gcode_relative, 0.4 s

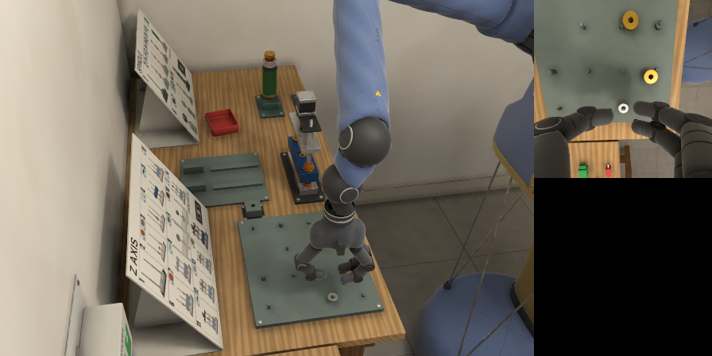R 700 202 62, -1 0 -100, -100 9 1, 26, tips 0 -25 158, 15 24 160, -15 24 160. Base. Camera 961 933 976, -12 -76 -64, -99 16 0

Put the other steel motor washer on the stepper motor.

G91 G1 X0.7 Y12.5 Z-6.6 A0.0 B0.0 C0.0 S25.9
M100 (base) 0.0 -0.1 0.0
